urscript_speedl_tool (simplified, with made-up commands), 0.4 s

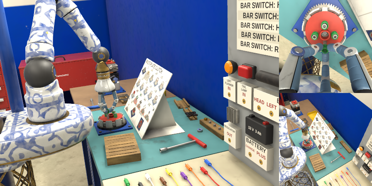R -188 461 1358, 0 100 -1, 52 -1 -85, 11, tips 0 -15 146, 11 6 145, -12 7 146. Base. Camera 1355, -2 28 96, 100 9 0

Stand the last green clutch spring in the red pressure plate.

speedl(in_tool([-0.001, 0.000, 0.018, 0.00, 0.00, 0.00]), a=5)
rq_move(255)
set_thumb([0.000, 0.000, 0.000])
set_index([0.000, 0.000, 0.000])
set_middle([0.000, 0.000, 0.000])
set_base([0.000, 0.000, 0.000])
